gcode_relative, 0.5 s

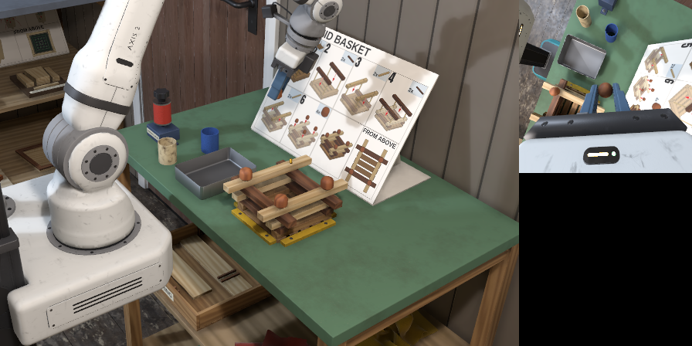R 519 69 209, -17 32 -93, 87 49 1, 25. Base. Camera -320 -975 828, 52 68 -53, 81 -59 3

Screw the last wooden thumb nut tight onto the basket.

G91 G1 X-21.5 Y-60.1 Z-60.9 A0.1 B0.1 C29.8 S1.3
